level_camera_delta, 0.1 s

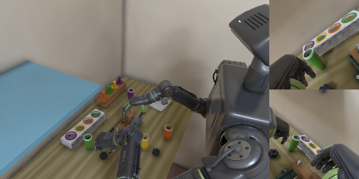R 18 689 739, -31 92 -22, -95 -31 5, 49, tips 15 15 124, 21 78 126, 4 79 125, -13 79 122, -27 80 109. L -99 755 598, -16 98 7, 90 17 -41, 30, tips 15 -16 124, 15 -78 125, 6 -44 74, -10 -40 66, -22 -39 60. Base. Camera 817, 3 58 82, 100 -5 0

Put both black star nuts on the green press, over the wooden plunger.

R513499490501485510501t500499500i500500500m500500500r500500500l500500500 L500499500500500500501t500501500i500500500m500500500r500500500l500500500 B500500500
